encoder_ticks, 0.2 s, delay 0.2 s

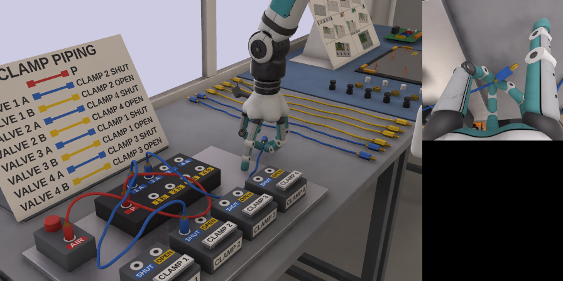R joints 2 47 108 0 24 152, 551 -14 25, 0 0 -100, -90 -43 0, 3, tips 0 -8 133, 99 -32 141, 6 9 132, -6 8 133, -90 -29 145. Torso joints 802. Base. Camera -2 843 558, 57 -69 -45, -77 -64 -1
2068,2585,3280,2053,2323,3780,3,0,-8,133,99,-32,141,6,9,132,-6,8,133,-90,-29,145,802,0,0,2048

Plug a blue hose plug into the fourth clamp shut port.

2034,2486,3285,2079,2430,3739,0,0,-3,128,99,-32,140,3,4,129,-3,3,129,-89,-29,145,802,0,0,2048
